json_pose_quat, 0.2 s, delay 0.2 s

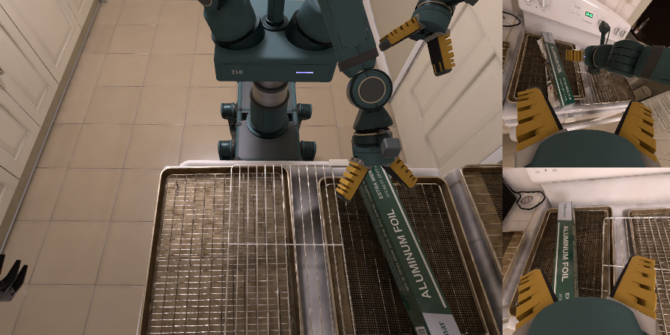R 677 169 1115, 75 16 -64, 21 -98 0, 87. L 440 246 1226, 80 -37 -47, -27 -93 26, 87. Camera 929 -70 1665, -49 0 -87, -1 100 0
{"right": {"position": [0.677, 0.169, 1.115], "rotation": [0.046, -0.901, -0.097, -0.419], "gripper": 0.087}, "left": {"position": [0.440, 0.246, 1.226], "rotation": [0.183, 0.854, -0.058, 0.483], "gripper": 0.087}}

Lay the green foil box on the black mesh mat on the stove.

{"done": true}
